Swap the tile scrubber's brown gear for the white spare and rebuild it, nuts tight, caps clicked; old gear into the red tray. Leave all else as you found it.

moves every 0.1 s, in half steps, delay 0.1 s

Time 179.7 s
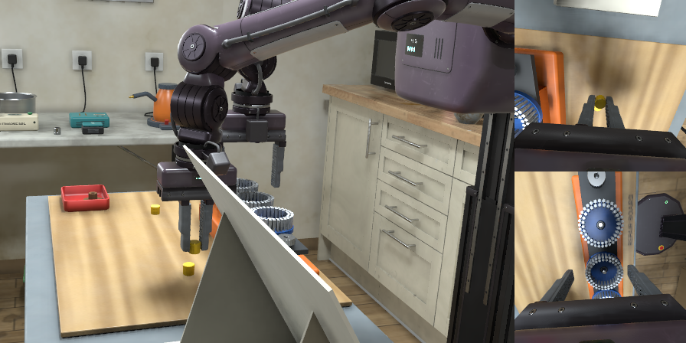C514 R494574526500600500595500532092e501480596 L480586484499600500405499468017e547488464

R423496580500500500460e496488555 L527452545
R425504579 L532462551e502474504
R426506577500500500460 L536470553e500482504
R426512577500500500468 L538478557e498490505
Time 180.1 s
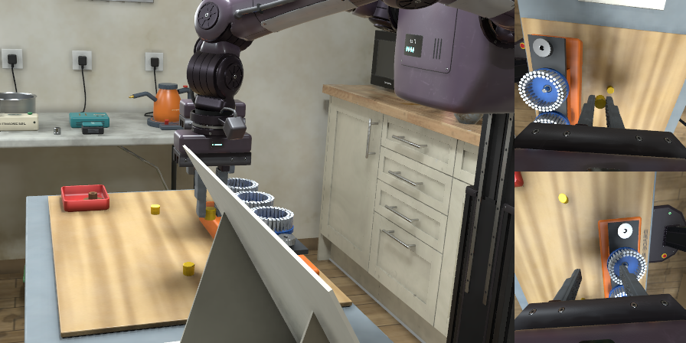C514 R477575543500600500595500532052e500478609 L486577495499600500405499468017e548482462

R426518577 L536486558
R426528574 L537492560
R430538572 L537498560
R439556563 L538500561e489488522
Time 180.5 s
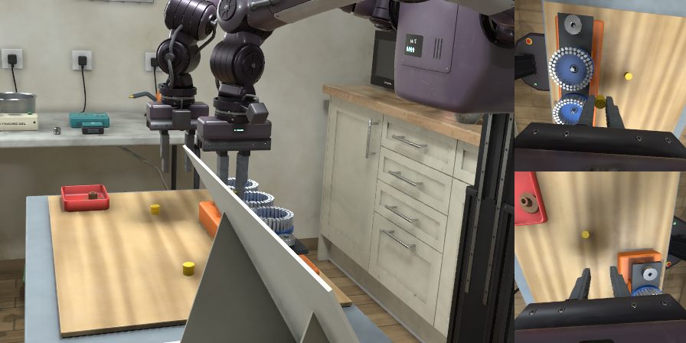C514 R460581559501600500595499532033e500482616 L494576508500600500405500468017e548482464

R451568552 L538500557e487484527
R471564531 L533498548e488492525
R489552513 L528498539
R499528503 L516498521
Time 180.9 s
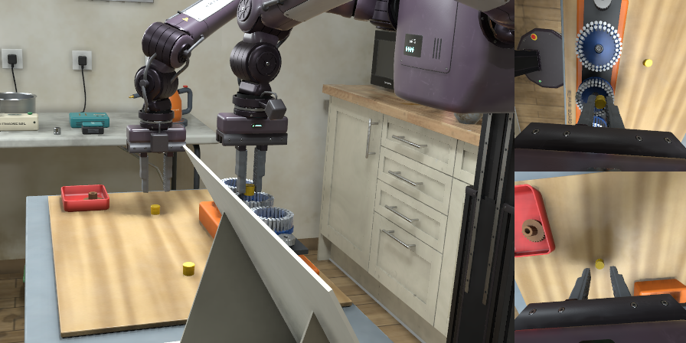C514 R452595567501600500595500532033e499490615 L500576520500600500405500468017e546479468

hold
L504498498
hold
hold
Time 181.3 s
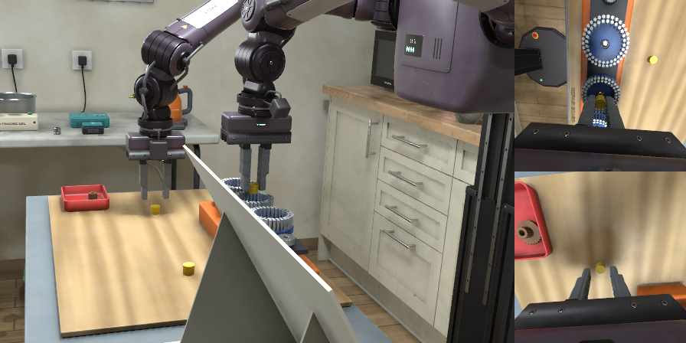C514 R452596567500600500595500532033e499490615 L501576520500600500405500468017e546479468

hold
R504498498 L502500499
L501500497
R504498498
R504498498
hold
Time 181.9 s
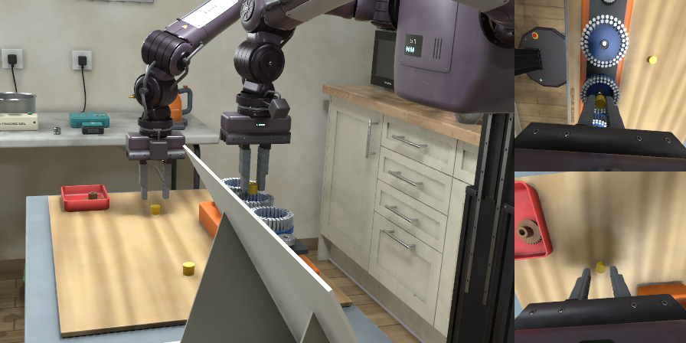C514 R452596567500600500595500532033e499490614 L500576520500600500405500468017e546479468

hold
R504514498 L504510500
R505530497e498534488 L504522500
R504530498 L504526498
R503518501500500500467 L502522499
